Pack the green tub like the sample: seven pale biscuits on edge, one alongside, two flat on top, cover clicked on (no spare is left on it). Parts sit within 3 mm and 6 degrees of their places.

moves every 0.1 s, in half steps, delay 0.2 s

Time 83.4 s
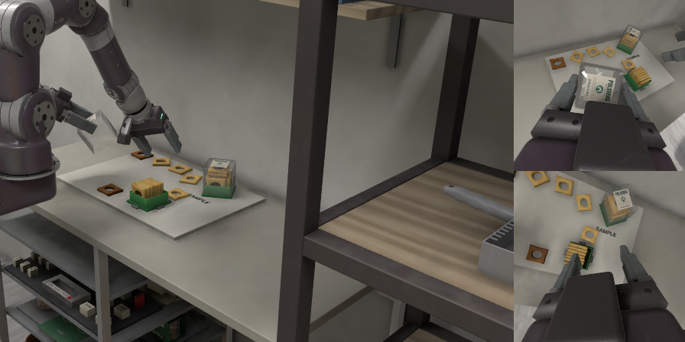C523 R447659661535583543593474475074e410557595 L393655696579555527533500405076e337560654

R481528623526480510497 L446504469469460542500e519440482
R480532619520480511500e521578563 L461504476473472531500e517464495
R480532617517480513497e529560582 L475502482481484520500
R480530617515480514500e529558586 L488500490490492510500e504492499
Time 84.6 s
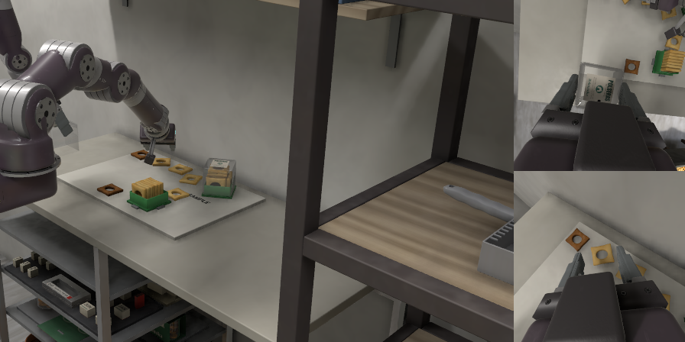C523 R436683727495564577600500506062e419606628 L374657687531590532572500431076e340541644

hold
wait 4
R501496496
R503496495
hold
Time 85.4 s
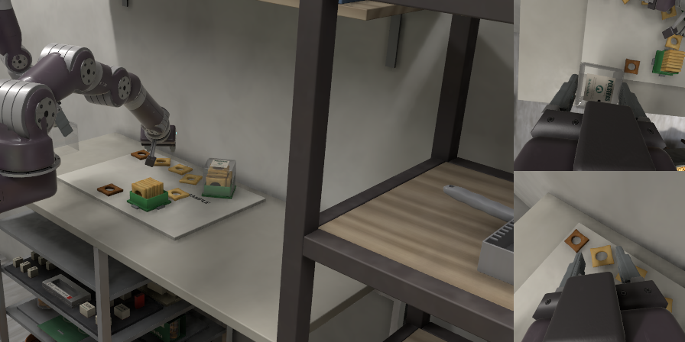C523 R436683728495563577600500506059e419608628 L374657686531590532572500431076e340541645

hold
hold
R498512498
R498528498502500500500
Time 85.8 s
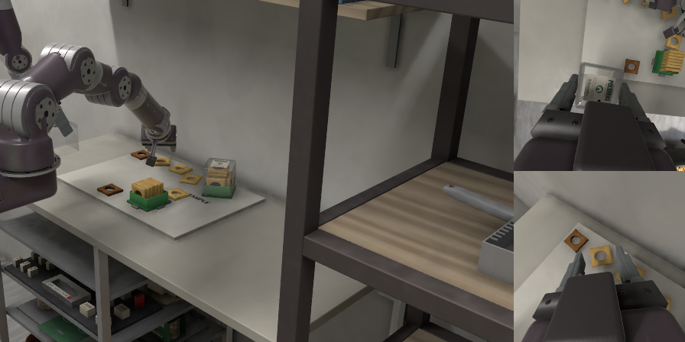C523 R436683727495563577600500506059e420607628 L374657686531590532572500431076e340541645

R497536496
R500536498
R500530498
R499522496
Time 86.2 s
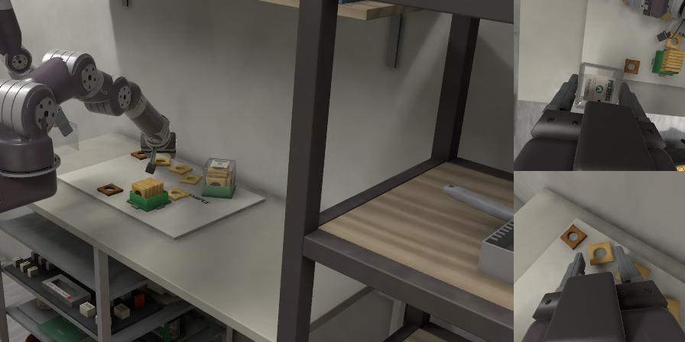C523 R436689728495563578600500507059e420613628 L374657686531590532572500431076e340541645

R499514496
R499512496
hold
hold
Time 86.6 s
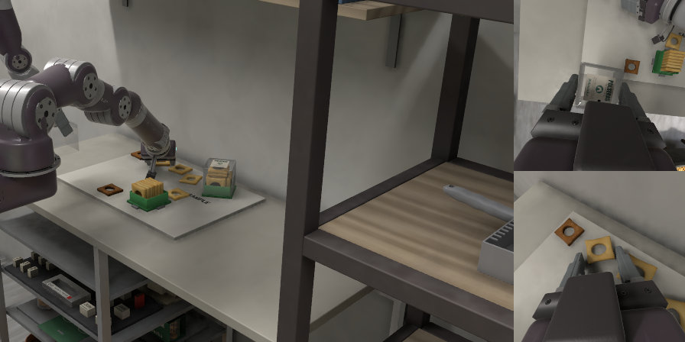C523 R436694727495563578600500507059e419619628 L374657686531590532572500431076e340541644

R500500498500500500497
hold
R499500496500500500497
R499500496500500500497
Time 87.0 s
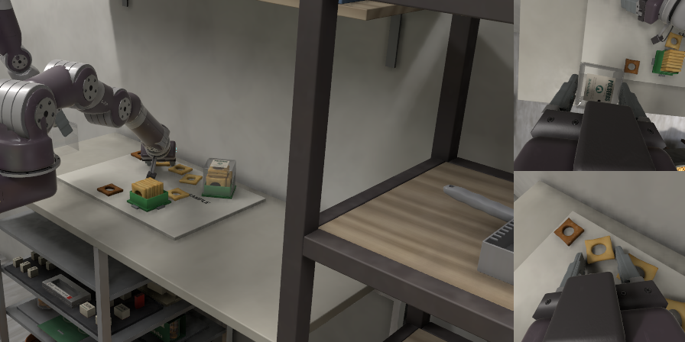C523 R436695728495562578600500506056e420620628 L374657686531590532572500431076e340541645

R499500496500500500497
R499500496500500500497
hold
R499500496498500500497
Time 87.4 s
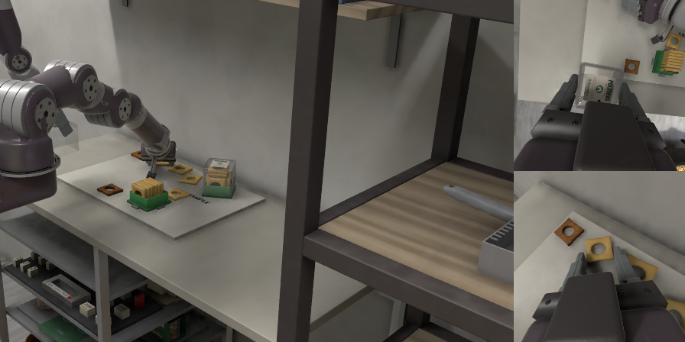C523 R436695728495562578600500507052e420620628 L374657686531590532572500431076e340541645

hold
hold
R499484496
R501466494498502500500
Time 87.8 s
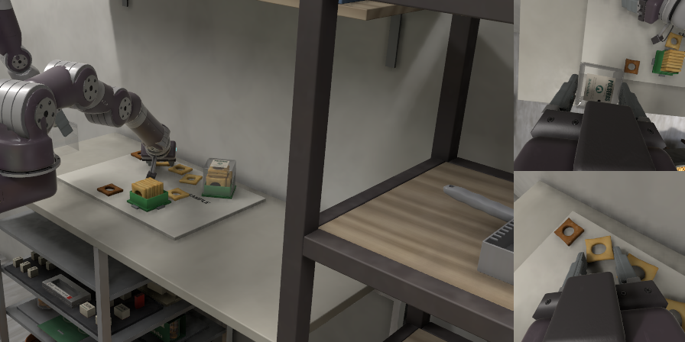C523 R436695728495563578600500507052e420619628 L374657686531590532572500431076e340541645

R503446483493512505500
R506438464486526513500
R514436439479546522500
R519444413476562526500
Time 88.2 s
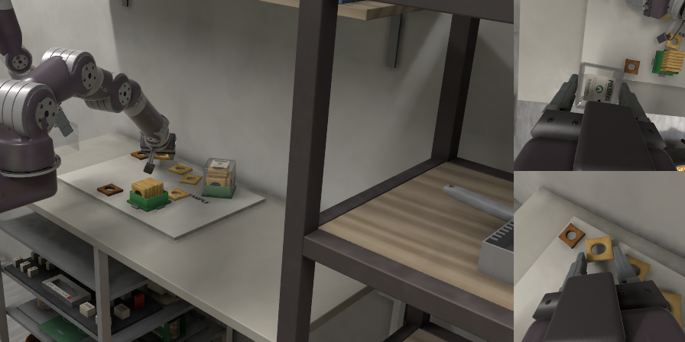C523 R437687725498565576600503500052e419611628 L374657687531590532572500431076e340541645

R523454399476572525500
R522462393477578520500
R522470393477580518500
R520476395475578519500e490454500 Le508496509
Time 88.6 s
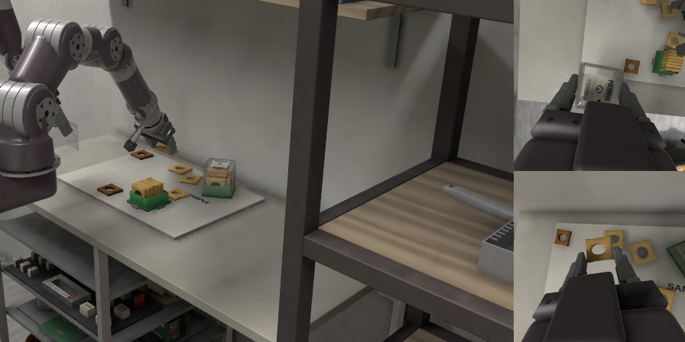C523 R441676708518577561587516454052e416585625 L374657686531590532572500431076e340541645

R516482404474568523500
R507488413475558529500
R505492424478554534500
R502494431483552542500
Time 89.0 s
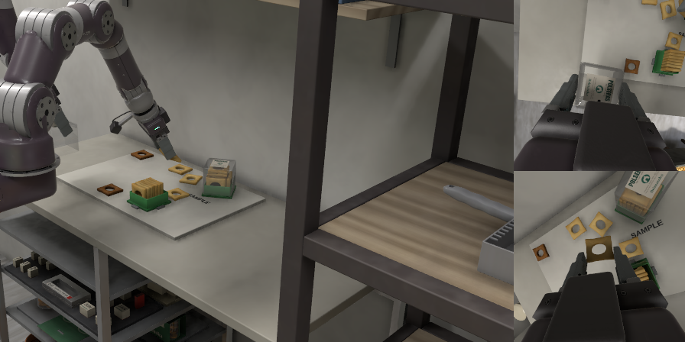C523 R445671687531589533548515414052e413571622 L374657686531590532572500431076e341541646

R499494433489552551500
R497494438494550558500
R496496444501550563500
R495496448507552566500
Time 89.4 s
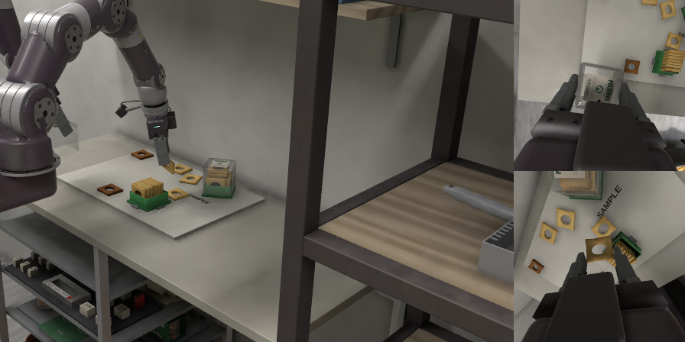C523 R445670673508599514507513401052e419564620 L374657686531590532572500431076e341541646

R496494452513554565500
R499494458515552560500
R501496461513548553500
R502498465508542543500
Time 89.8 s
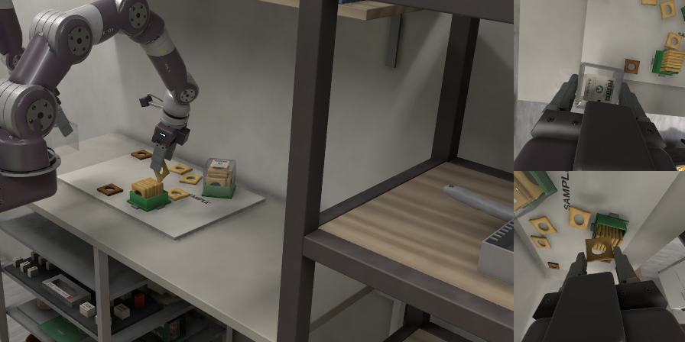C523 R444669662470592525462512408052e432564612 L374657686531590532572500431076e341541646

R501500473504532532500
R501500482502522522500
R500500490
hold
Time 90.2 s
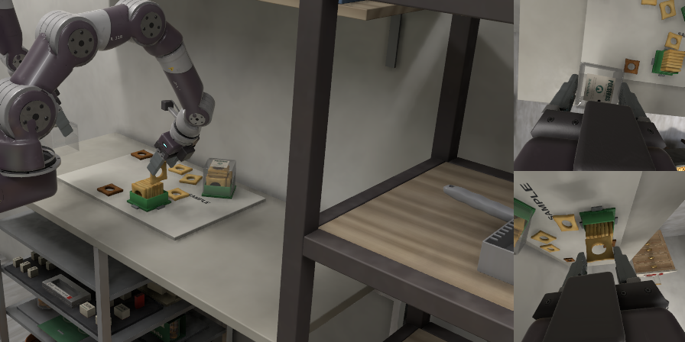C523 R445669656454579540436502423052e442566604 L374657686531590532572500431076e341541646

R498498498500500500500
hold
R498500498
R496508501
R494516501500500498500
R492518503
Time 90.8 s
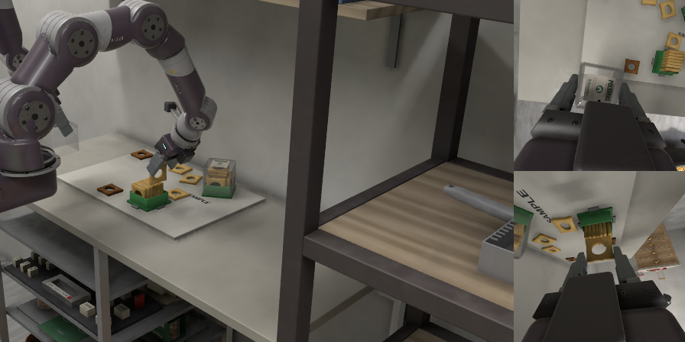C523 R445669655453578541434500425052e443567603 L374657686531590532572500431076e341541646

R490518504502500498500
R490520502502500498500
R492520501
R494516501500500498500
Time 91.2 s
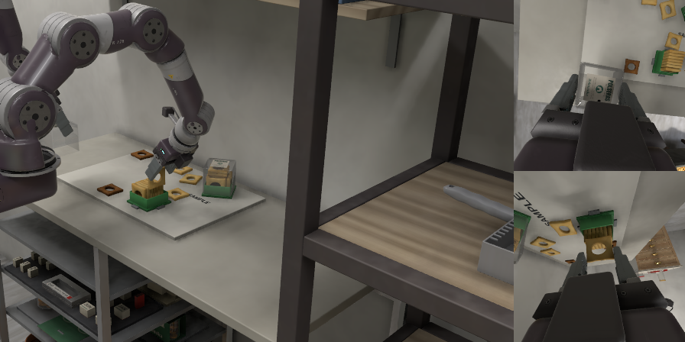C523 R443673656454578541434501425052e443570605 L374657686531590532572500431076e341541646

R496512501
R498510500
R500510498
R500512498
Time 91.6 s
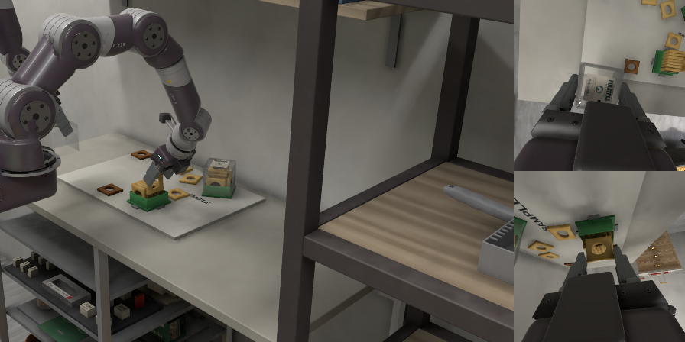C523 R442677657455579541434501425052e443573606 L374657686531590532572500431076e341541646

R500514498
R500518498
R500520498
R500518498
